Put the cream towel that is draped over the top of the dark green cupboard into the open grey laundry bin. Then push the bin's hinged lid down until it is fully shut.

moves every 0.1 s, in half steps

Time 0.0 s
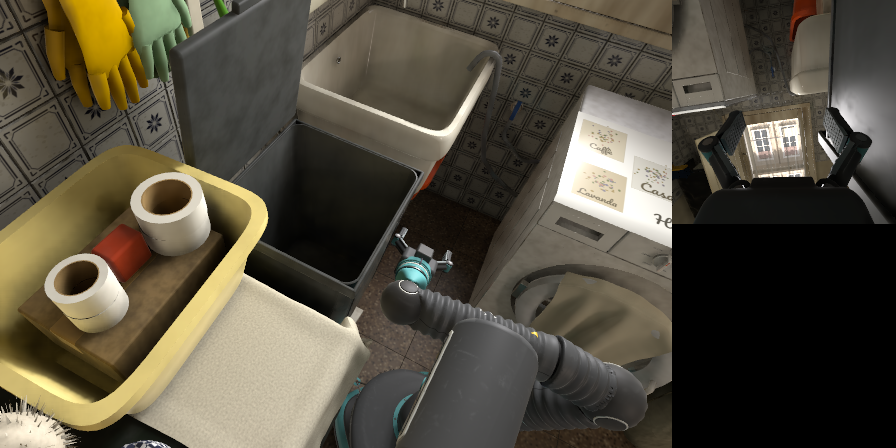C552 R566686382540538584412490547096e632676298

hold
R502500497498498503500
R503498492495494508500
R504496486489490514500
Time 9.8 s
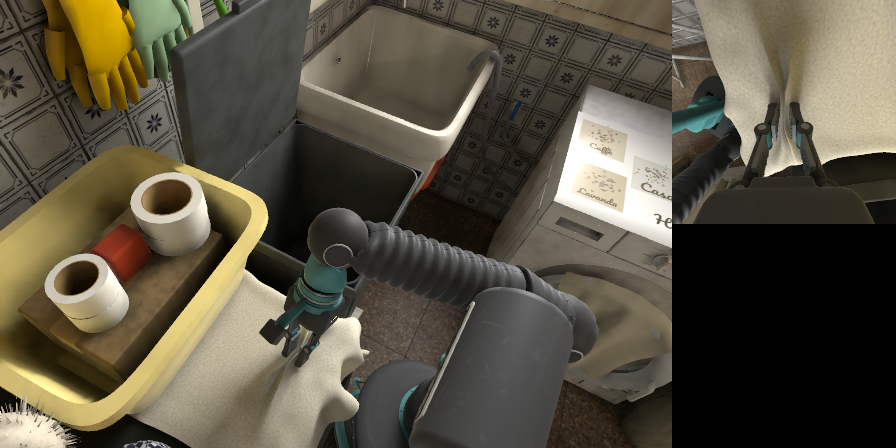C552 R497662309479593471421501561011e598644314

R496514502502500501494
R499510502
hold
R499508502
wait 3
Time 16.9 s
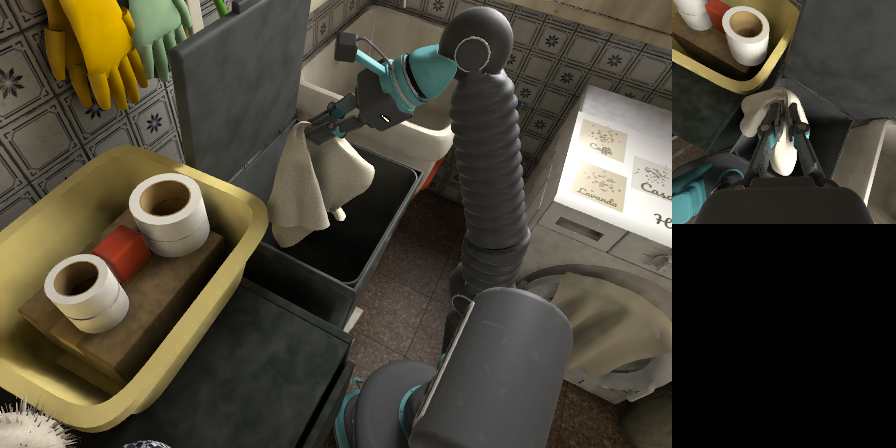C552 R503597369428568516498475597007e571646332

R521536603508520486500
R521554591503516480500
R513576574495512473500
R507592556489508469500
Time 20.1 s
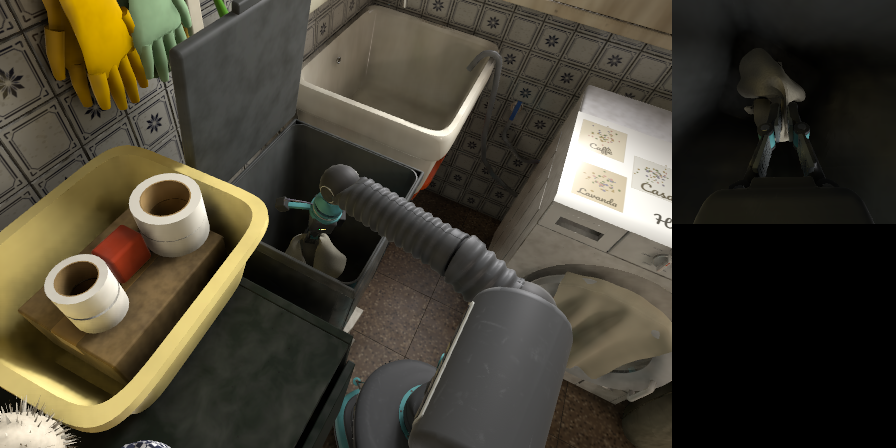C552 R502701396478596518501482598007e584644318

hold
hold
hold
hold
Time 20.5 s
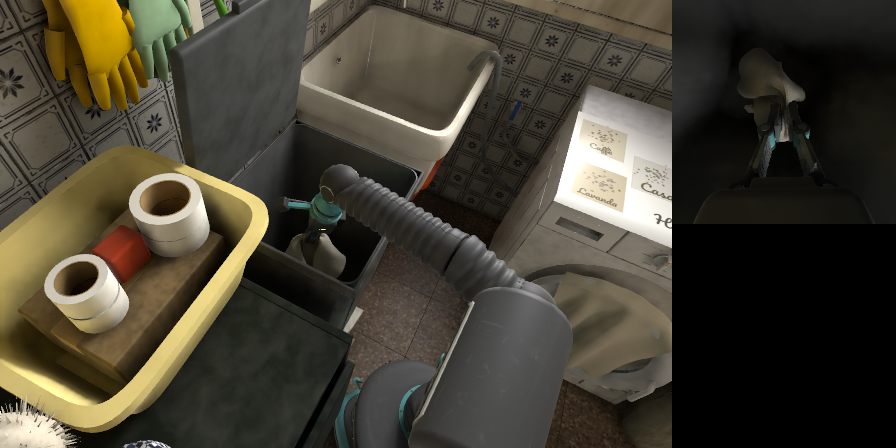C552 R502701396478596518501482598007e584644318

hold
hold
hold
hold
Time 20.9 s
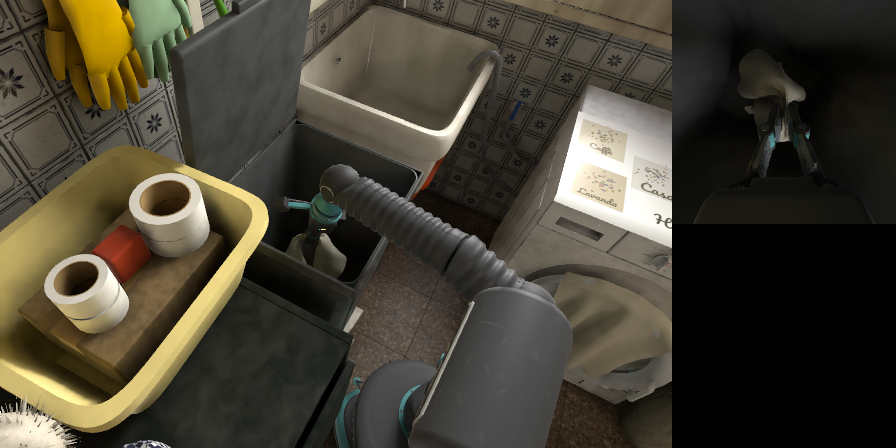C552 R502701396478596518501482598007e584644318

hold
hold
hold
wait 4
R500498500500500500540
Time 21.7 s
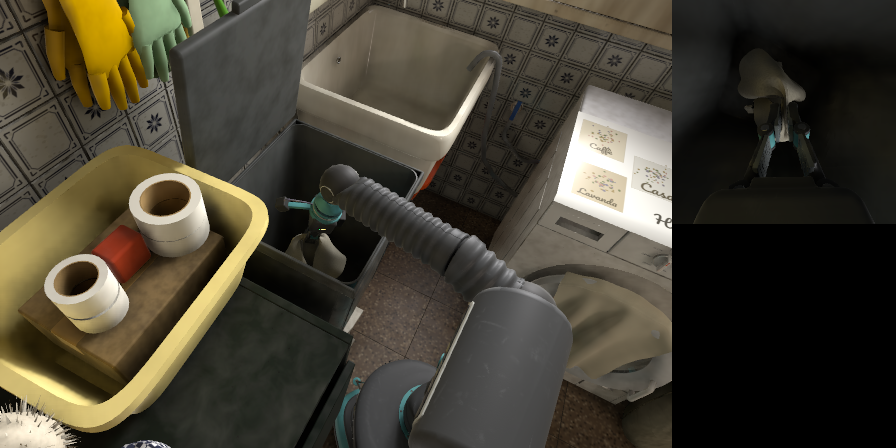C552 R502701396478596518501482598007e584644318

R500496500500500500540
R500494500500500500540
R500492500502500501540
R496476500503504502540
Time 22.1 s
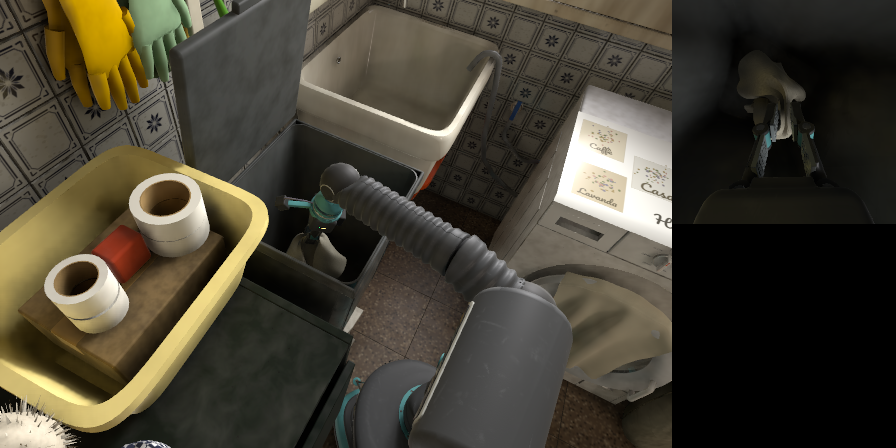C552 R502700396478596519501481598023e584644318

R494456499507510504540
R488430497512516507540
R484410495515520510540
R483400494517522511526
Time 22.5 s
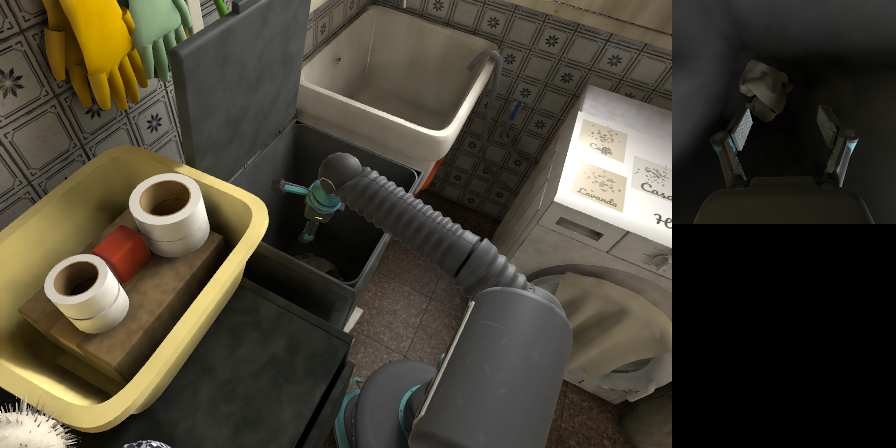C552 R499686395476593528512474596083e586644316

R482398496518522513500
R481396493515522517500
R479396492515520517500
R479398489516520520500
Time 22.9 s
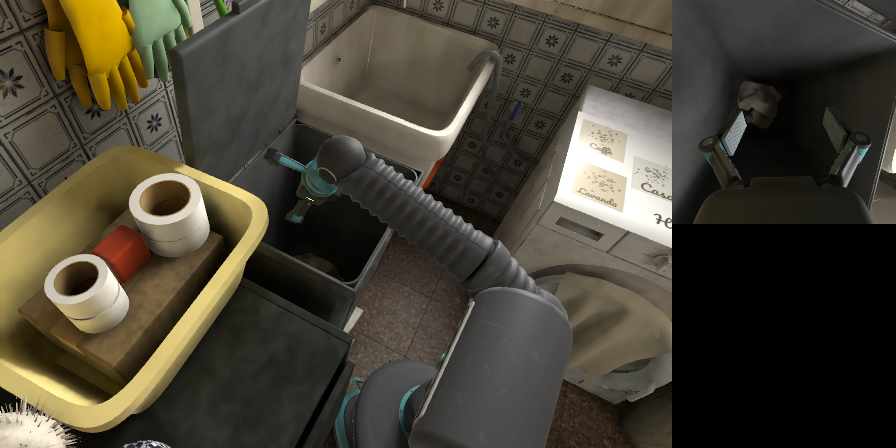C552 R495661393471585545533465588096e587644316

R475400487516520520500
R476398485517520522500
R472400485517520522500
R471400482516518524500
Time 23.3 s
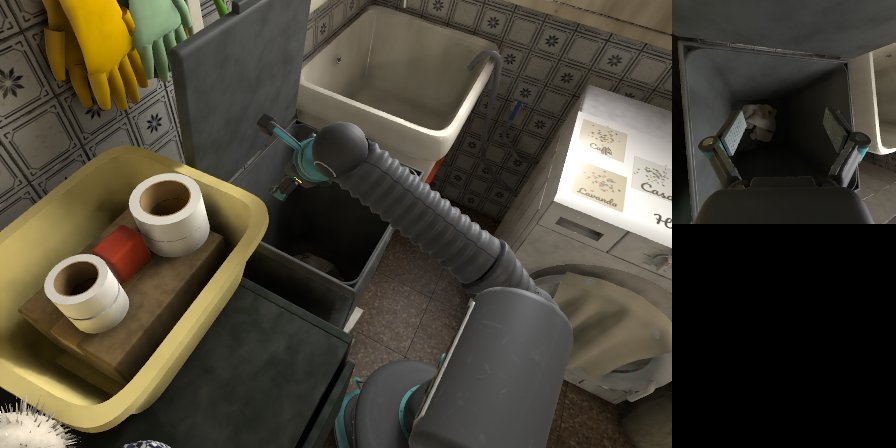C552 R489639390466574559551462577096e585644317

R466402479515516526500
R468404473515516528500
R461408468515514528500
R457412463517512529500
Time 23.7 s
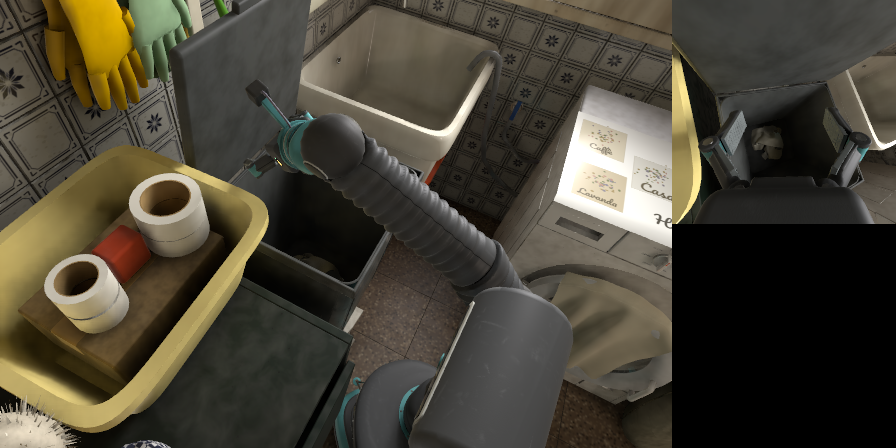C552 R482618383460559570567467566096e578644319

R450418459517510529500
R446420454516508531500
R443424455516508531500
R446430462518508532500
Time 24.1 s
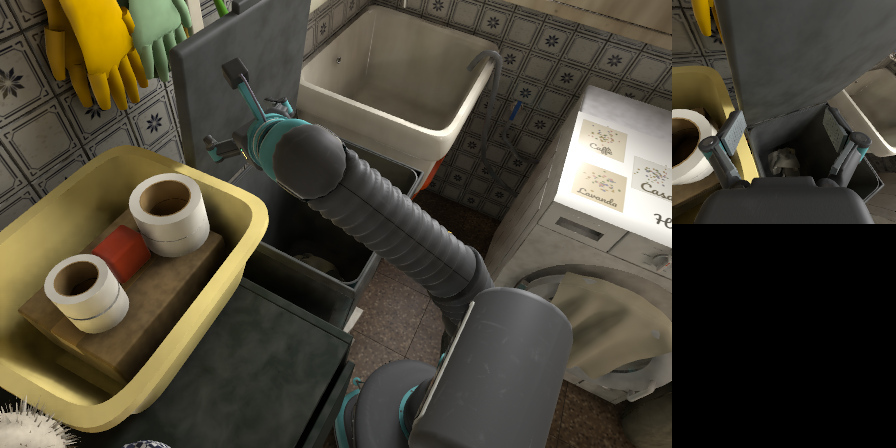C552 R471601374454541579578476558096e567646319

R449436473519508531500
R454444490517510529500
R457454504516512527500
R470466510513510520500
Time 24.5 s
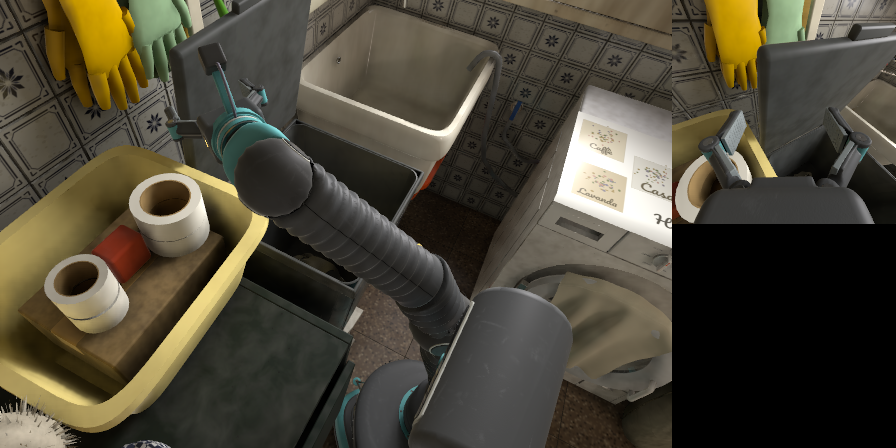C552 R462590372454522586586487549096e554649318

R480478509510506514500
hold
R496496502503502502500
hold
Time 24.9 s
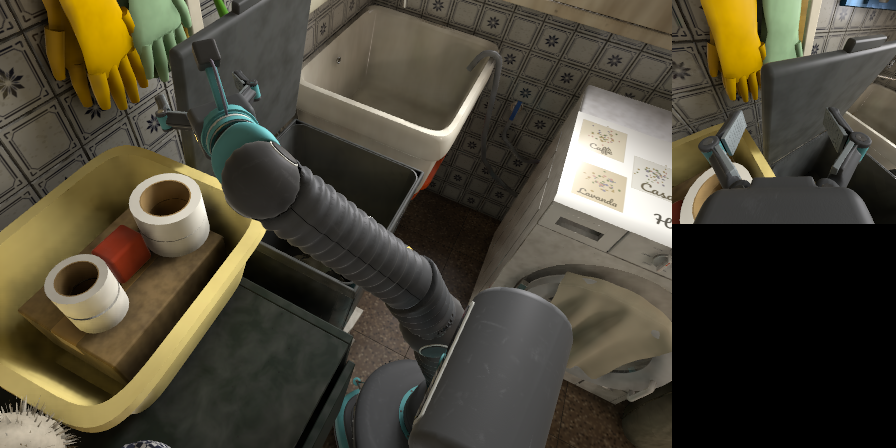C552 R461588373455517588588490547096e550650318

R499500502500500500500
hold
hold
R493492507503504507500
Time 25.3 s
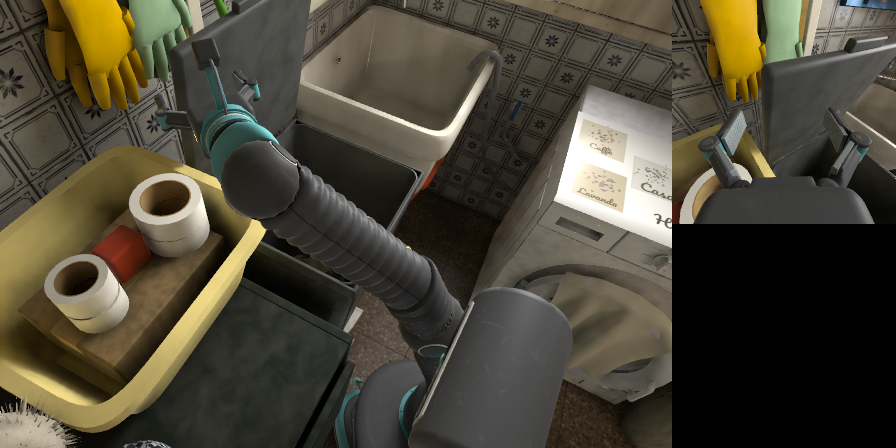C552 R461588373455517588588490547096e550650318

R488482519508508514500
R485478535512514519500
R493474545511518524500
R506482539501516524500
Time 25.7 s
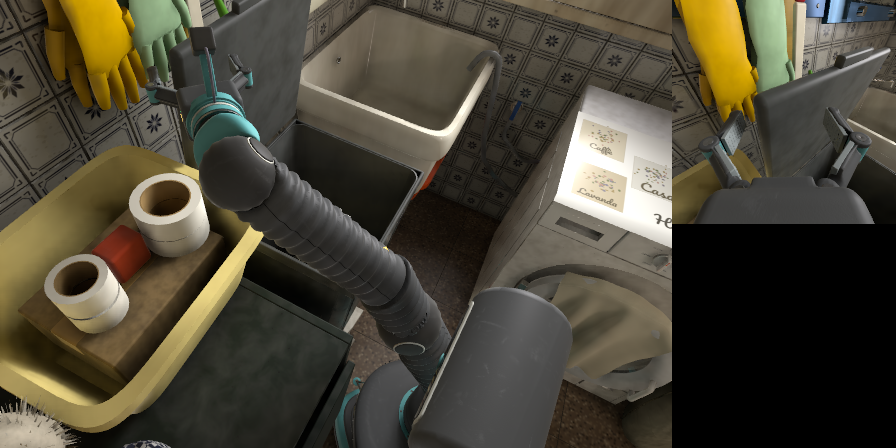C552 R458584380462506592592499538096e542654320

R526486523489508526500
R537490502477496521500
R537498486472486515500
R542500482469482511500
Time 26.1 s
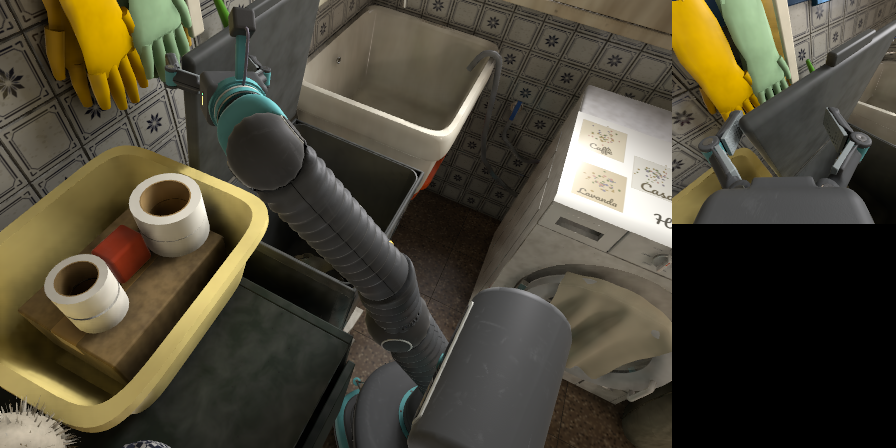C552 R465582380458516589590521539096e538656322

R548502483468480510500
R549510490467480508500e553476510
R560510495466480505500e571470511
R574518502466482502500e588466510
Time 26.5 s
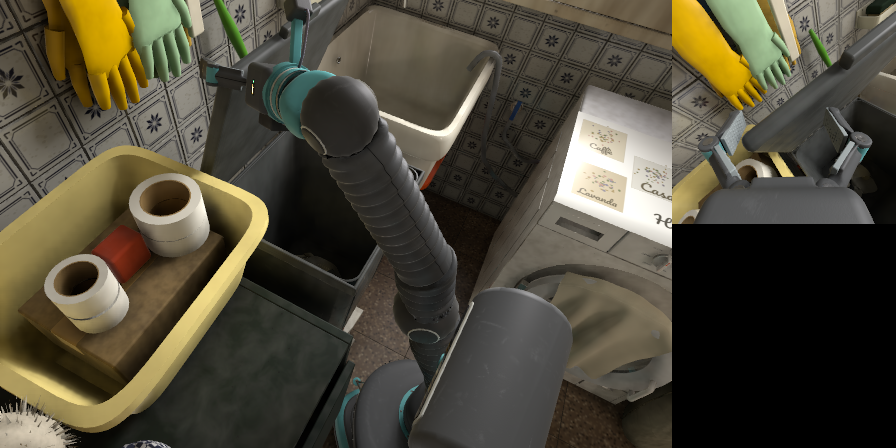C552 R476584378444534576582535545096e549651324

R586526509463484498500e593470509
R595532510465488495500
R593538509467490493500
R592544496465496499500
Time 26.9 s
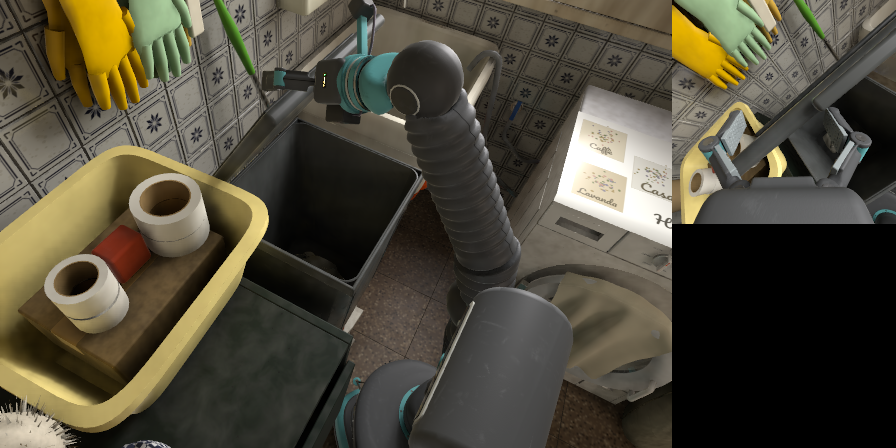C552 R496591380440552561580543542096e570645324

R586550488464502505500
R580554477466506509500
R570562475466512512500
R564570477466516512500
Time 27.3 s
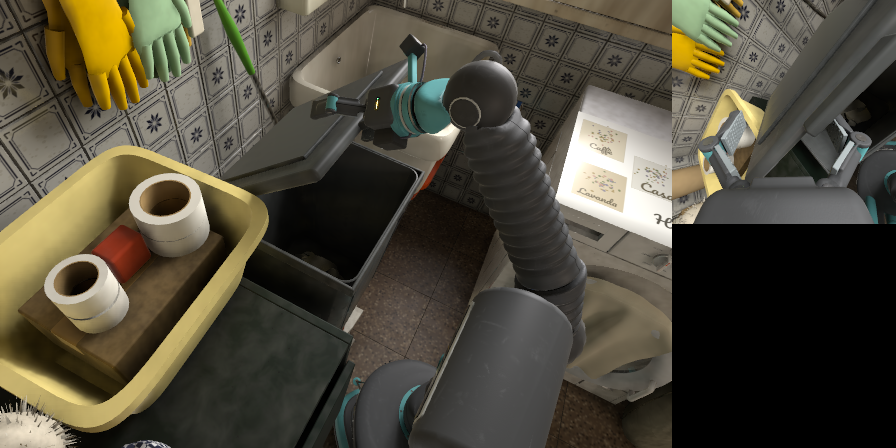C552 R510601377438560551578557527096e592644312

R560576479468520510500
R556580483470522510500
R554584485473522509500
R550586489475522510500
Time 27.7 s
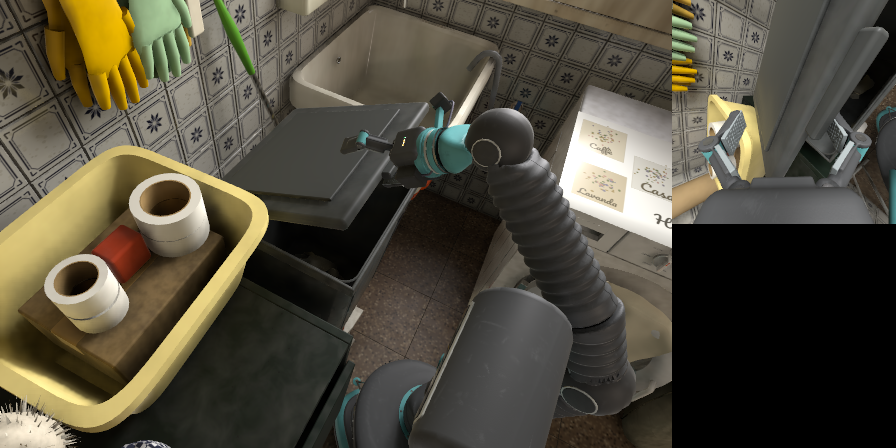C552 R524621372441566546574568498096e606647296

R543582492476524511500
R535578493478522510500
R529572495482520510500
R525564497485520509500
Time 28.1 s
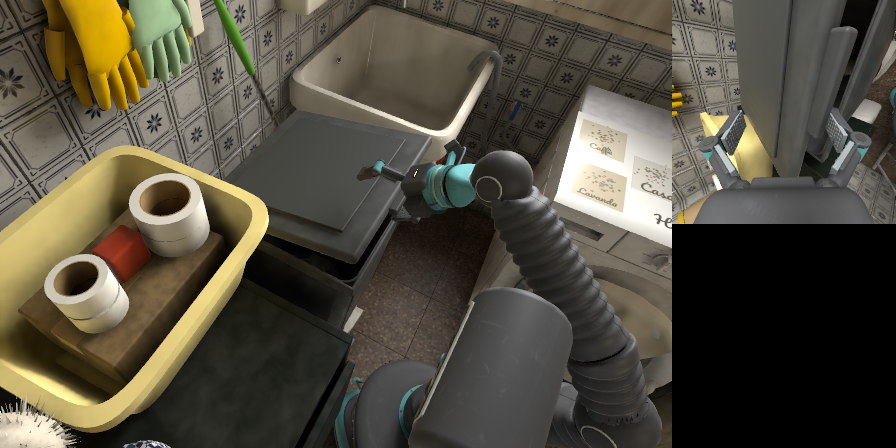C552 R531638371442568545565572476096e613652283

R522556499486518510500
R518550502487516509500
R513544501489514510500
R511536502492512509500
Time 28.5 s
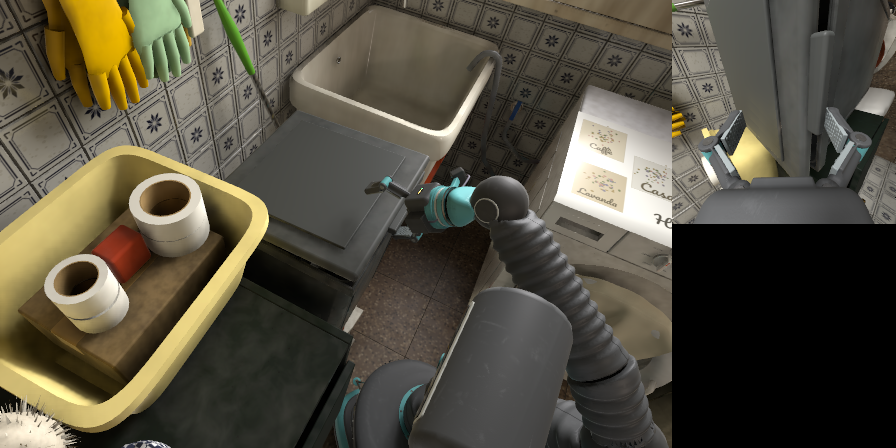C552 R534648371442567546556574463096e614656275

R508528503493510507500
R503514502
R502504501
R500500500
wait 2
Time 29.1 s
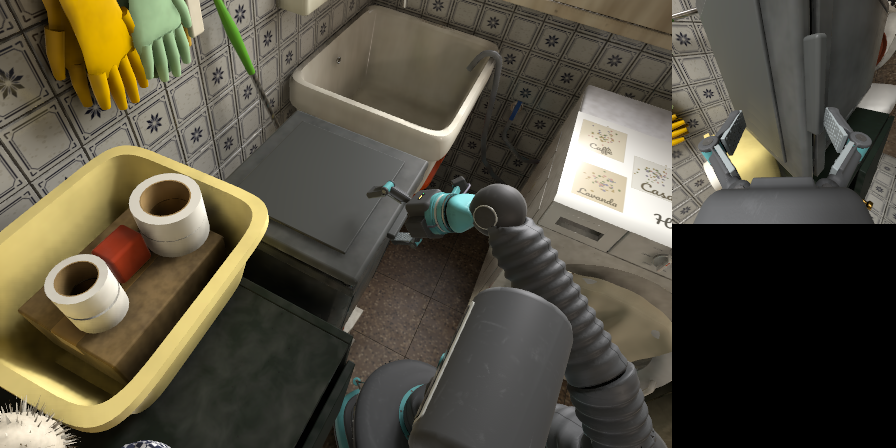C552 R535651372442567546553574459096e614657272

R500504500
R500508500
R500510500
R500512500
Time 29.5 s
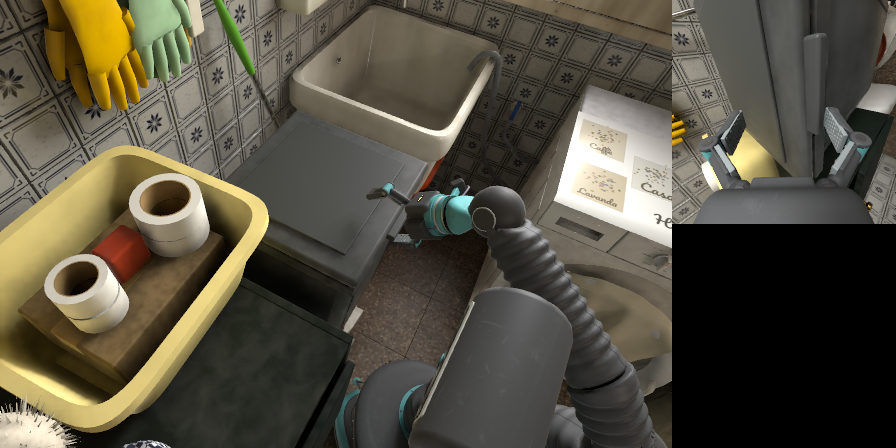C552 R535653372442567546553574460096e614657271

R500512500
R500512500
R500510500
R500510500
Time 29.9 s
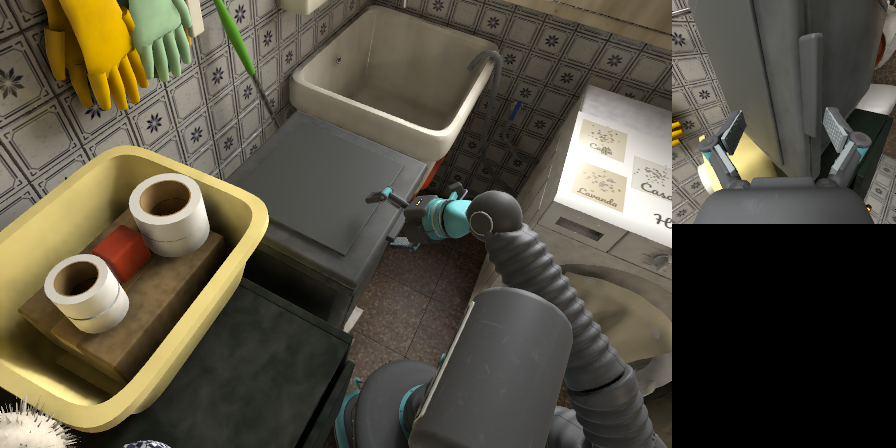C552 R535655372442567546553574459096e615658271

R500512500
R500512500
R500512500
R500512500
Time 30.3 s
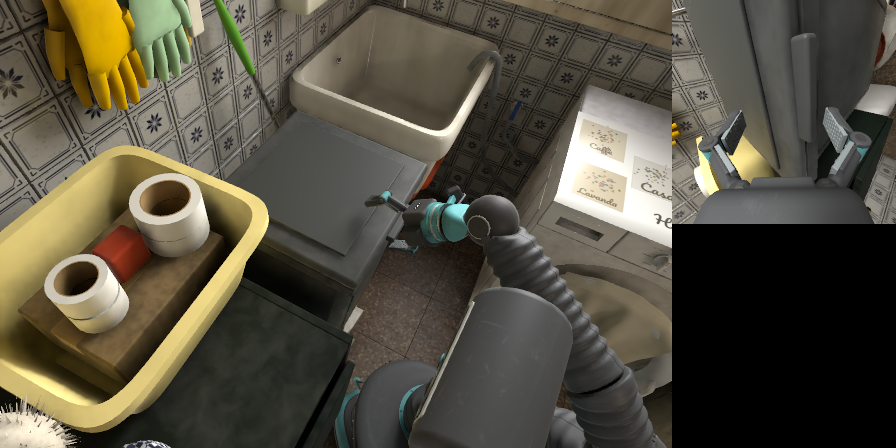C552 R535658372442567546553574460096e615658270

R500512500
R500510500
R500510500
R500512500
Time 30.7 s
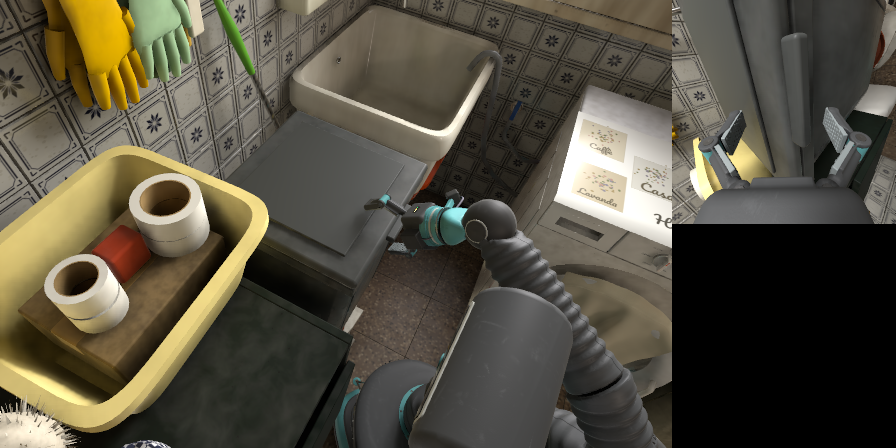C552 R535660372442567546553574460096e616659269

R500512500
R500512500
R500510500
R500510500
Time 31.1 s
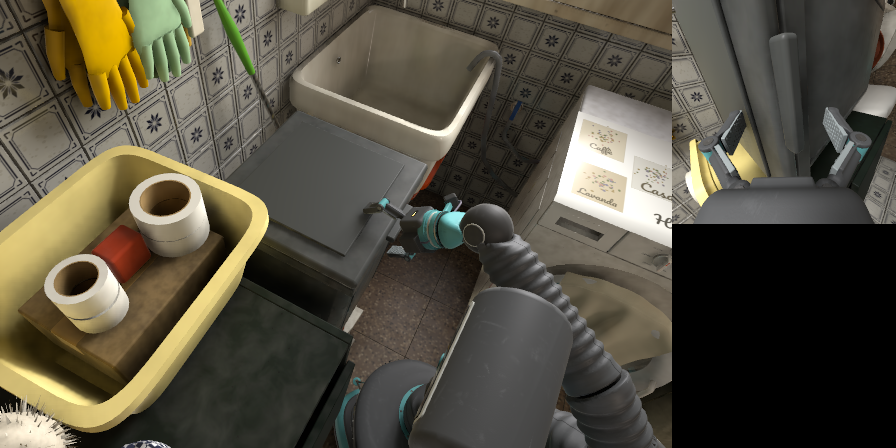C552 R535663372442567546553574459096e616659269

R500512500
R502512501
R502510501
R501512498
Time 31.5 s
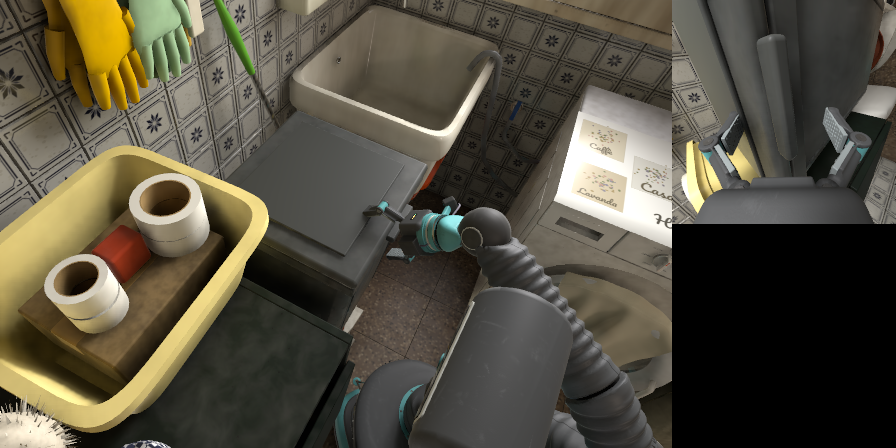C552 R535665372442567546553575460096e617660268

R501514498
R500500500
hold
hold
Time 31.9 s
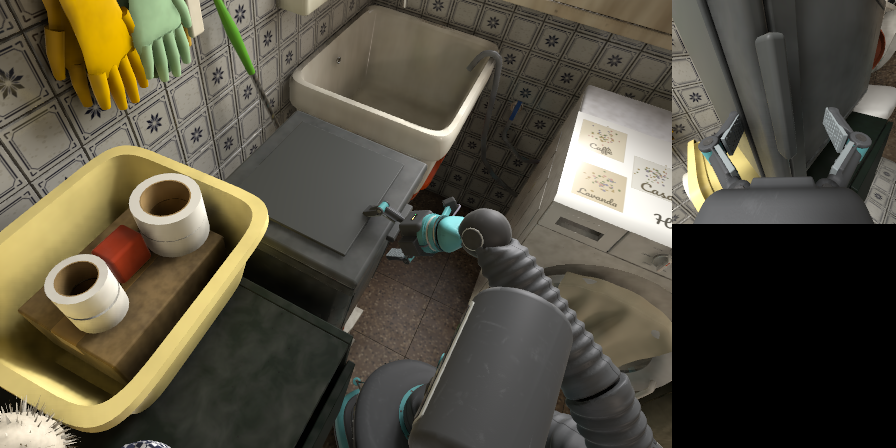C552 R535665372441566547553575460096e617660268

hold
hold
hold
R509484494496500495500
R517470487491502487500
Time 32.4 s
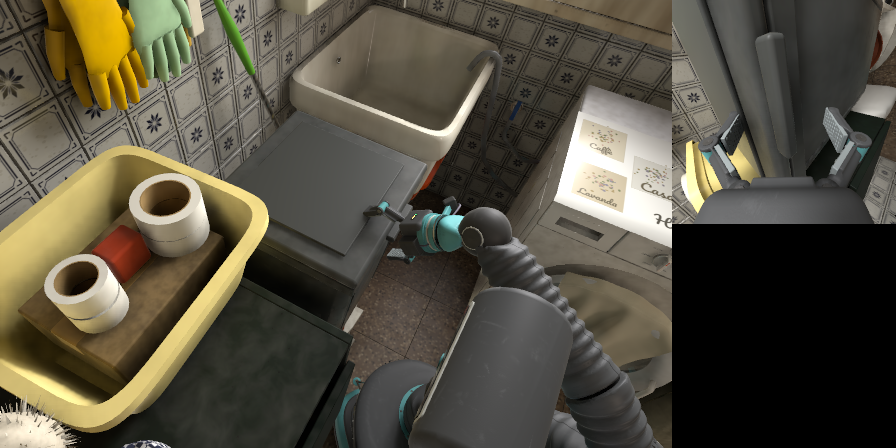C552 R536664371443568546554573459096e616660268

R521464485487500480500
R521464485483500475500
R522450488480500471500
R521432492480500471500
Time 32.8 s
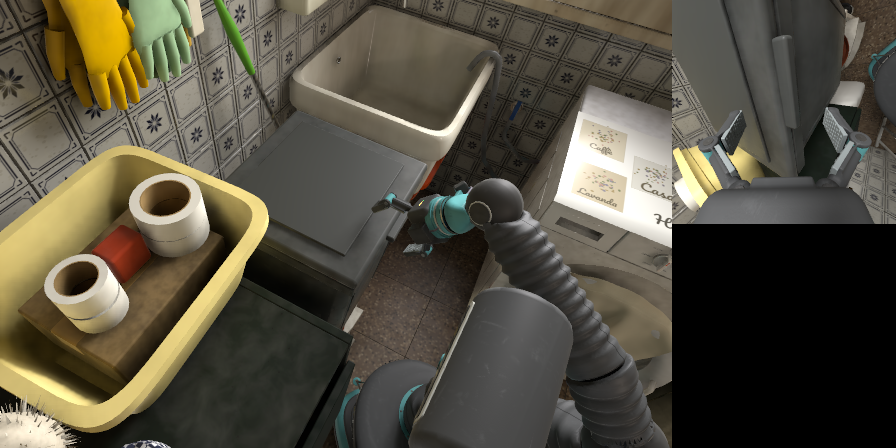C552 R541655368456581537565558451096e614655276

R514418497484502476500
R507412500491502485500
R502426501495500492500
R498448503498500496500
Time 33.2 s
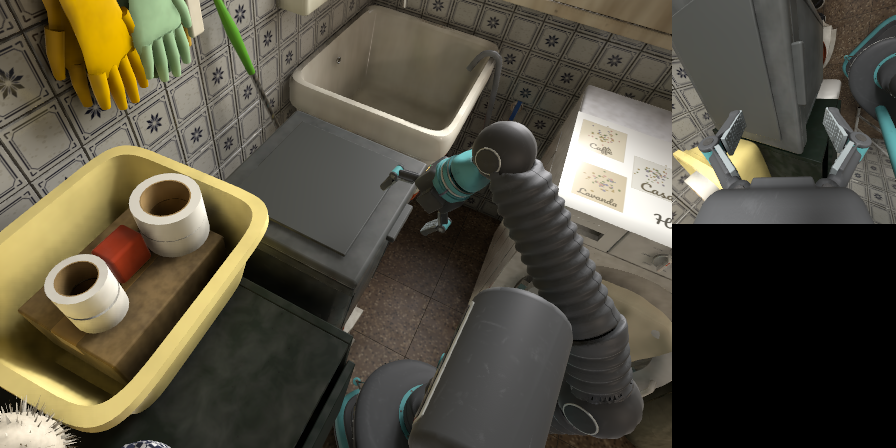C552 R543638368466589531571546447096e606648290

R498474503
R499492502
hold
hold
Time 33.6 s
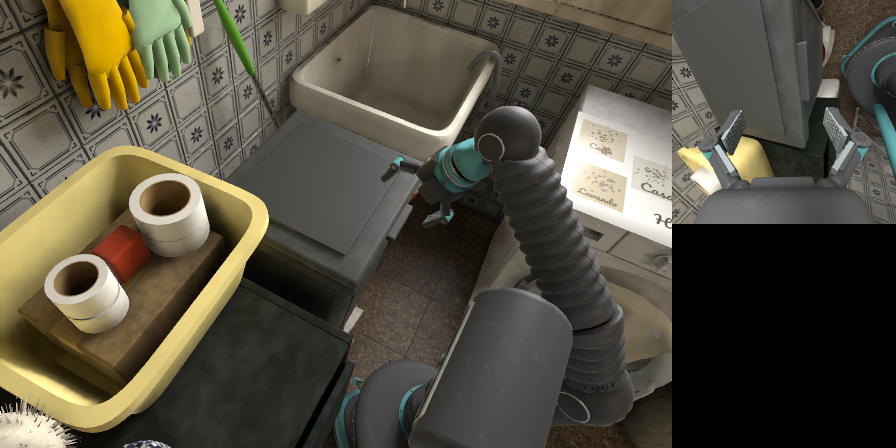C552 R542635368467589531571545446096e604648293

hold
hold
hold
hold
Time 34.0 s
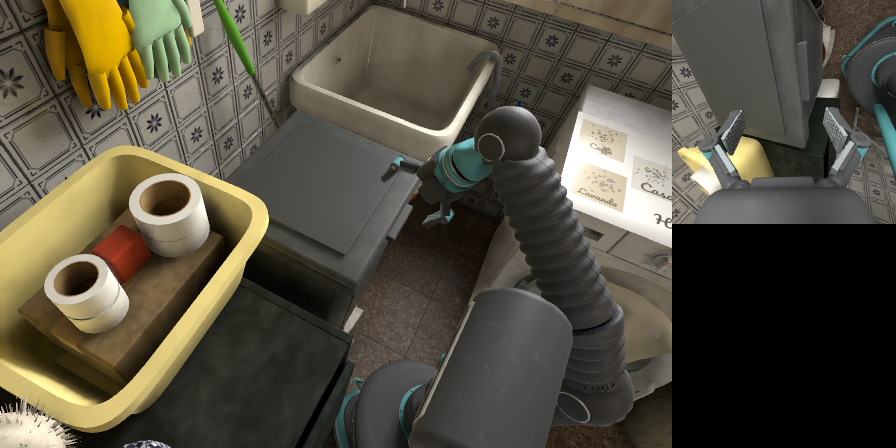C552 R542635368467589531571545446096e604648293

hold
hold
hold
hold
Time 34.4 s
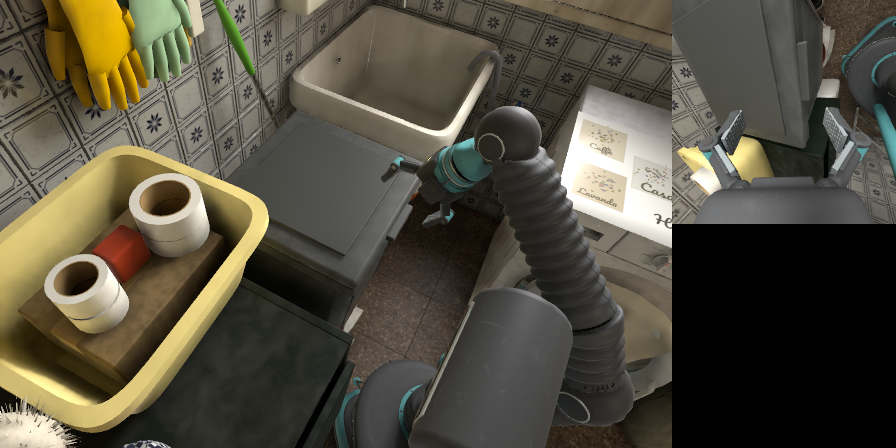C552 R542634368467589531571545446096e604648293

done
